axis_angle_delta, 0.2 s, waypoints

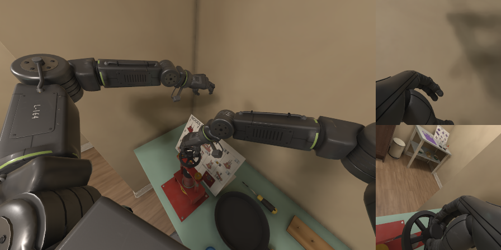R 383 141 369, 0 0 -100, -19 98 0, 19, tips 12 23 104, 20 55 105, 5 54 105, -9 36 47, -18 35 43. L 622 179 507, 62 -2 -79, -33 90 -28, 41, tips 12 -13 105, 20 -66 106, 5 -66 105, -8 -34 55, -18 -33 50. Base. Camera 130 36 800, 65 29 -70, 41 -91 0

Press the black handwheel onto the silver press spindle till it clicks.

right position: -0.2 0.6 -1.8; rotation: 0.07 0.00 1.00 3.2; gripper: 0.4; thumb: 0.2 1.7 -0.6; index: -0.1 -1.0 -0.3; middle: 0.0 -0.7 -0.3; ring: 0.0 0.0 0.0; little: 0.0 0.0 0.0
left position: 0.0 -0.1 0.0; rotation: 0.95 -0.08 -0.30 0.1; gripper: 4.1; thumb: 0.0 0.0 0.0; index: 0.0 0.0 0.0; middle: 0.0 0.0 0.0; ring: 0.0 0.0 0.0; little: 0.0 0.0 0.0
base: 0.0 0.0 0.0
